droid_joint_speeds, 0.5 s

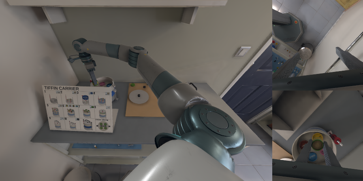R joints 93 29 -85 67 -90 97 -41, 744 -231 1050, 0 0 -100, 98 -18 0, 39. L joints 61 128 -40 129 121 -99 11, 198 555 1193, 0 0 -100, 0 100 0, 128. Torso joints 729. Base. Head -45 41. Camera 113 -57 1462, 53 -53 -66, -70 -71 0

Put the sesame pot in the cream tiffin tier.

[-0.10, 0.01, -0.02, 0.02, -0.05, -0.10, 0.01, 0.72, 0.00, 0.00, 0.00, 0.00, 0.00, 0.00, 0.00, 0.00, 0.000, 0.000, 0.000, 0.000, 0.00, 0.00]
